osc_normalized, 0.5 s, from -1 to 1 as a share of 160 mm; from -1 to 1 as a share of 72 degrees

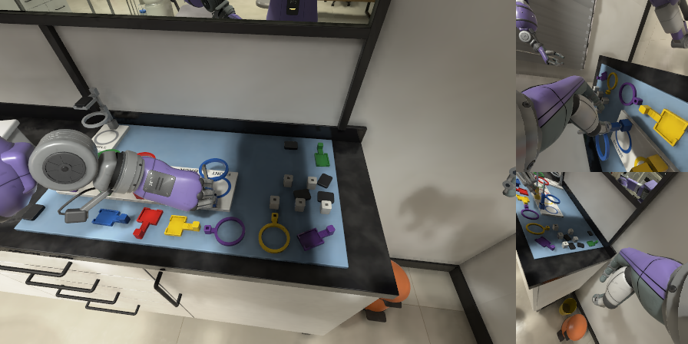R 345 -372 204, 0 0 -100, 84 54 0, 17, tips 15 24 124, 15 69 125, 7 44 74, -10 40 66. L 371 151 108, 59 -17 -79, 28 96 0, 15, tips 15 -26 124, 15 -69 126, 6 -43 72, -10 -40 65. Base. Head 6 49. Camera 105 8 497, 65 7 -75, 10 -99 0

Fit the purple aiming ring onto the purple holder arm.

[0.000, 0.000, 0.000, 0.000, 0.000, 0.000, 0.65, 0.000, 0.000, 0.000, 0.000, 0.000, 0.000, 0.000, 0.000, 0.000, 0.000, 0.000, 0.000, -0.116, 0.013, -0.134, 0.104, 0.159, -0.419, 0.67, 0.000, 0.000, 0.000, 0.000, 0.000, 0.000, 0.002, -0.006, 0.013, 0.000, 0.000, 0.000, 0.000, 0.000, 0.000, 0.000, 0.000]
